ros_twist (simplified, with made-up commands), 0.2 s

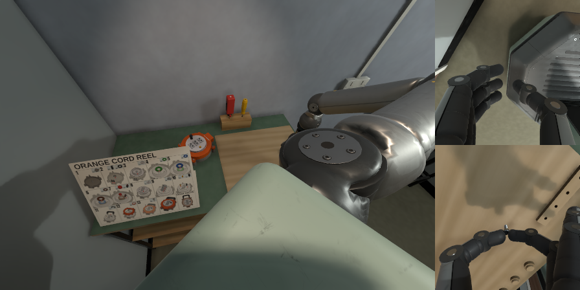R 157 -645 873, -3 0 -100, -100 0 3, 2, tips 0 -12 129, 23 88 141, 0 8 131, -23 88 141. L 121 283 436, 1 -1 -100, 1 -100 1, 13, tips 0 17 145, 23 -15 147, 0 -15 147, -23 -15 147. Base. Head -46 52. Camera 104 -56 1540, 43 -44 -79, -72 -70 0

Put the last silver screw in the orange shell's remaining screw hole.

right_twist: {linear: {x: 0.211, y: 0.097, z: 0.011}, angular: {x: 0.03, y: 0.03, z: 0.35}}
right_gripper: {position: 0.000}
right_thumb: {thumb_x: 0.000, thumb_y: 0.000, thumb_z: 0.000}
right_index: {index_x: 0.000, index_y: 0.000, index_z: 0.000}
right_middle: {middle_x: 0.000, middle_y: 0.000, middle_z: 0.000}
right_ring: {ring_x: 0.000, ring_y: 0.000, ring_z: 0.000}
left_twist: {linear: {x: 0.000, y: 0.000, z: 0.000}, angular: {x: 0.00, y: 0.00, z: 0.00}}
left_gripper: {position: 0.014}
left_thumb: {thumb_x: 0.000, thumb_y: 0.000, thumb_z: 0.000}
left_index: {index_x: 0.000, index_y: 0.000, index_z: 0.000}
left_middle: {middle_x: 0.000, middle_y: 0.000, middle_z: 0.000}
left_ring: {ring_x: 0.000, ring_y: 0.000, ring_z: 0.000}
cmd_vel: {linear: {x: 0.000, y: 0.000}, angular: {z: 0.00}}
head: {pan: 0.00, tilt: 0.00}
